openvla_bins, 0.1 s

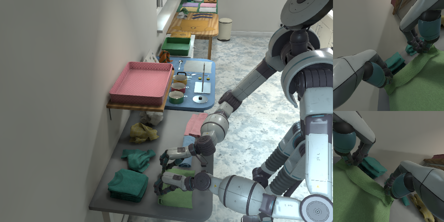R -6 299 1518, -48 68 55, -87 -37 -31, 0, tips 22 50 154, 30 63 154, 5 63 156. L -27 391 1386, -48 69 54, 83 56 2, 0, tips 22 -50 154, 30 -63 154, 6 -64 155. Base. Camera 1892, -1 -83 -56

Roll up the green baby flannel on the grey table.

132 128 127 129 125 134 0 128 128 128 128 128 128 128 128 128 132 128 127 129 125 134 0 128 128 128 128 128 128 128 128 128 128 128 128
